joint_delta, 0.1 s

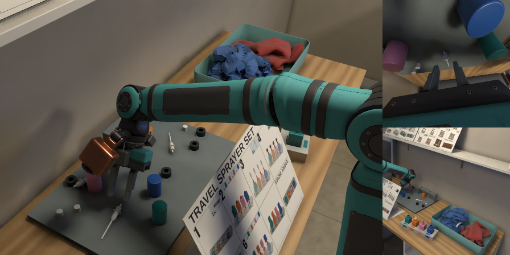R joints -7 4 111 34 77 -116, 613 192 75, -20 52 -83, -93 -37 0, 33. Base. Camera 78 595 824, 49 -61 -63, -75 -66 5

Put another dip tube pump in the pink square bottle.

R499504507502490495500 B500500500
